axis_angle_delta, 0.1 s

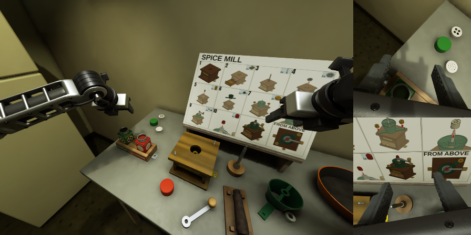R 421 -273 1067, 61 -8 -78, -14 -99 -1, 61. L 539 276 994, 63 9 -77, 14 -99 0, 61. Base. Camera 127 8 1268, 81 7 -58, 9 -100 0

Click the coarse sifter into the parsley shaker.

right position: 0.0 0.0 0.0
left position: 5.2 -3.2 -2.6; rotation: 0.02 -0.18 -0.98 5.6
base: 0.0 0.0 0.0
